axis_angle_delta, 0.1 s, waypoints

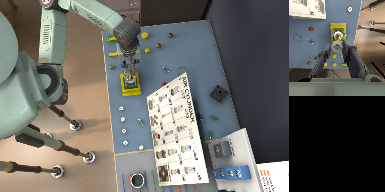R 564 -30 1039, 1 0 -100, -95 31 -1, 33. Base. Camera 403 -451 1938, 16 28 -95, 90 -44 2

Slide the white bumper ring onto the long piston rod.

position: -0.5 0.0 -0.4; rotation: 0.28 0.57 0.77 0.6; gripper: 2.7
base: 0.0 0.0 0.0
